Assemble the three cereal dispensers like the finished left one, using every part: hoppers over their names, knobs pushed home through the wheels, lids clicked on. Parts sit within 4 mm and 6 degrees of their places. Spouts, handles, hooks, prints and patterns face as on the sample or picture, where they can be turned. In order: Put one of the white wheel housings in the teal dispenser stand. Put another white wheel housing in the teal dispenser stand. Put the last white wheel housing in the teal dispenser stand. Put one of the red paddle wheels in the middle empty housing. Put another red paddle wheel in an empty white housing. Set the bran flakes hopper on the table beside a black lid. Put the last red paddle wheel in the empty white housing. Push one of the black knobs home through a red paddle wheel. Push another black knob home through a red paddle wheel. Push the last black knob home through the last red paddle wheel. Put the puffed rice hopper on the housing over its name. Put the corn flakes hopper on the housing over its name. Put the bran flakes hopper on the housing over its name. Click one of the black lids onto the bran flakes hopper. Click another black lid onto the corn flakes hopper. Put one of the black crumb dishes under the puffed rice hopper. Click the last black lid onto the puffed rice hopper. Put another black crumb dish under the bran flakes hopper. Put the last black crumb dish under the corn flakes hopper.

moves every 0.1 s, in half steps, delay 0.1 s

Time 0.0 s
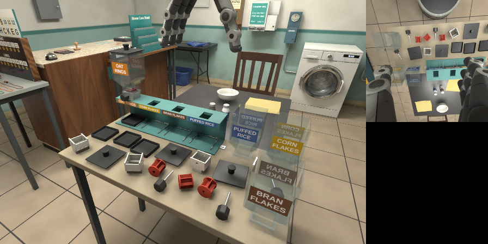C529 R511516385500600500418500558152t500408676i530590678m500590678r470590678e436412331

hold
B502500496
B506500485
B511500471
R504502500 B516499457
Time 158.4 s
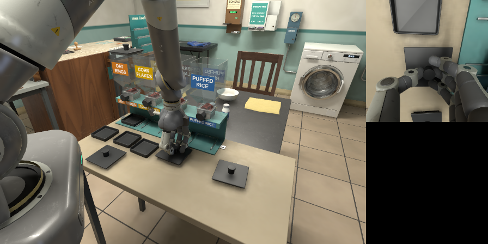C529 R492618412501600500551499586017t500483673i530510674m500524678r470512674e480467358

Rt500519492i500496499m500476492r500496499
Rt500517493i500498500r500498500
Rt500516494i500500501m500477493r500500501
Rt500514494i500501501m500479494r500501501
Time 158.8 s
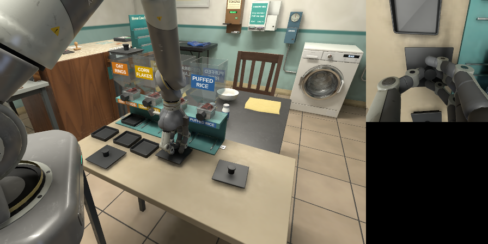C529 R492618413501600501551499586017t500485673i530505672m500525678r470507673e480467358

R500496500t500511495i500503501m500482495r500503501
R500476500t500509497i500503502r500503502
R500450500t500507498i500504502r500504502
R499422498t500506498m500480494
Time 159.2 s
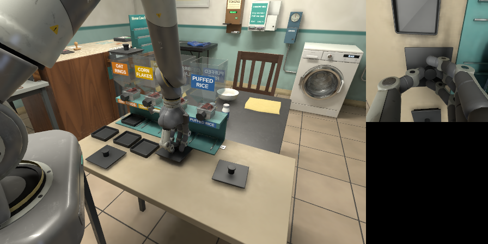C529 R492614413501600500551500586017t500484673i530507674m500525679r470509675e479466357

R500402500t500505498i500503501m500485496r500503501
R500392500t500504499
R500390500t500504499i500503501r500503501
R500390500t500504499m500484495
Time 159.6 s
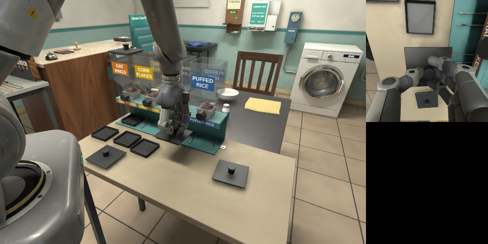C529 R492593412501600501551499586018t500483674i530510675m500524679r470512676e473455346

R501390502498498501500
R501390502t500504498m500485495
R500390500m500486495
R500390500
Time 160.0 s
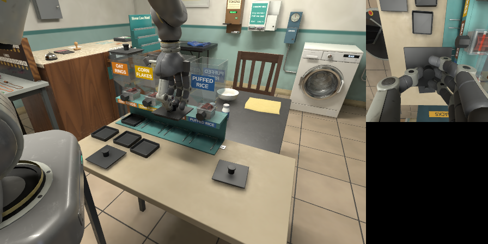C529 R492568413501600500550499586018t500481675i530512676m500522679r470514676e465446335

R501390502500498500500t500507498
R500392504t500508497i500499500m500486495r500499499
R498392510t500509497
R497394523m500485495
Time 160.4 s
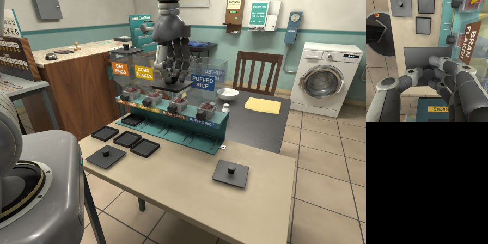C529 R491544413501600501549499587018t500481675i530512676m500522679r470513676e457441327

R493406544
R489426570498498501500
R490450589
R497478599500498500500
